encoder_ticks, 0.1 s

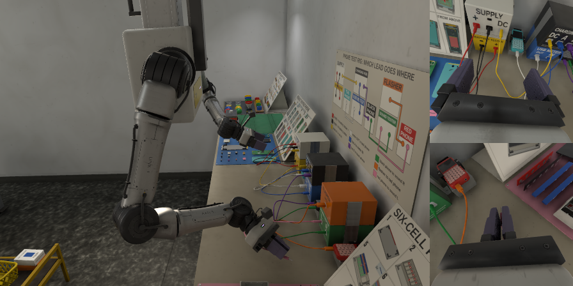R joints -20 23 -29 106 -58 -66 -87, 335 -290 49, 73 -53 -44, -59 -81 0, 7. L joints -3 62 -60 131 -46 -62 -83, 325 277 167, 90 -1 -43, -1 -100 0, 94. Torso joints 527. Base. Camera 219 -995 681, -8 93 -37, 100 6 -6
1822,2308,1719,3255,1393,1298,1055,7,2008,2759,1365,3537,1529,1338,1107,94,527,0,0,2048

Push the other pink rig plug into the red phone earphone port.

1845,2361,1703,3253,1432,1377,1034,0,2009,2759,1365,3537,1529,1338,1107,94,527,0,0,2048
